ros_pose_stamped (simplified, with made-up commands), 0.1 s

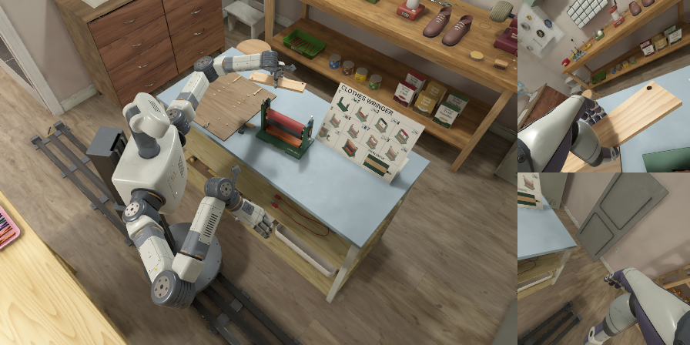R 462 -192 1151, 0 0 -100, 99 -17 0, 96, tips 15 -12 123, 21 106 124, 4 106 125, -13 107 122, -28 104 102. L 460 622 1096, -1 3 -100, -21 -98 -2, 53, tips 16 -10 125, 21 -78 126, 4 -78 125, -13 -78 122, -28 -74 109. Base. Camera 567 -786 2293, -8 58 -81, 99 14 0
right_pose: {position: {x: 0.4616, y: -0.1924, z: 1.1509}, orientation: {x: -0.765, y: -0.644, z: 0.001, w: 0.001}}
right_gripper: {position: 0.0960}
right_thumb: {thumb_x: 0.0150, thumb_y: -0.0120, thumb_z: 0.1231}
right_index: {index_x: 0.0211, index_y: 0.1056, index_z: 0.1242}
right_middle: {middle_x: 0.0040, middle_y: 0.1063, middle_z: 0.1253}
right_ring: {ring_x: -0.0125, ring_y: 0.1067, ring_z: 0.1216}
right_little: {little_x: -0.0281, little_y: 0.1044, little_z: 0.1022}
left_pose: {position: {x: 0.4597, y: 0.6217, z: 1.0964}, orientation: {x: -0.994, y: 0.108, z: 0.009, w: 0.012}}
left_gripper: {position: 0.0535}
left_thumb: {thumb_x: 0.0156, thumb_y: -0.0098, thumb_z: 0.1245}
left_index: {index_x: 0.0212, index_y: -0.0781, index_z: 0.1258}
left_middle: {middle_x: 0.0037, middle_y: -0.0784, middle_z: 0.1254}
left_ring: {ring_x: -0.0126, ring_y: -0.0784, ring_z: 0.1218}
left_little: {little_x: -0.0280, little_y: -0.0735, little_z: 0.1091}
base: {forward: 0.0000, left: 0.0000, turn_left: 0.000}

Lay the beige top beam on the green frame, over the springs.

right_pose: {position: {x: 0.4618, y: -0.1926, z: 1.1514}, orientation: {x: -0.765, y: -0.644, z: 0.000, w: 0.001}}
left_pose: {position: {x: 0.4827, y: 0.5689, z: 1.1154}, orientation: {x: -0.988, y: 0.156, z: 0.003, w: 0.006}}
left_gripper: {position: 0.0387}
left_thumb: {thumb_x: 0.0158, thumb_y: -0.0350, thumb_z: 0.1205}
left_index: {index_x: 0.0209, index_y: -0.0629, index_z: 0.1235}
left_middle: {middle_x: 0.0039, middle_y: -0.0713, middle_z: 0.1240}
left_ring: {ring_x: -0.0125, ring_y: -0.0750, ring_z: 0.1215}
left_little: {little_x: -0.0270, little_y: -0.0743, little_z: 0.1091}
base: {forward: 0.0001, left: -0.0001, turn_left: 0.000}
